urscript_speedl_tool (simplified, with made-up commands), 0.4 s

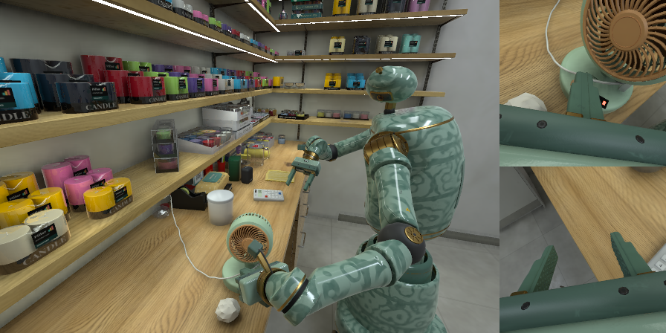R 199 407 919, -48 65 -60, -79 -1 62, 70. L -6 458 484, -43 49 76, 87 0 50, 0. Camera 526, 0 34 94, 100 -1 0

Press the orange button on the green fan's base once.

right: speedl(in_tool([0.000, 0.000, 0.000, 0.00, 0.00, 0.00]), a=5)
right: rq_move(93)
left: speedl(in_tool([-0.034, -0.009, 0.060, -0.01, -0.03, 0.01]), a=5)
left: rq_move(255)
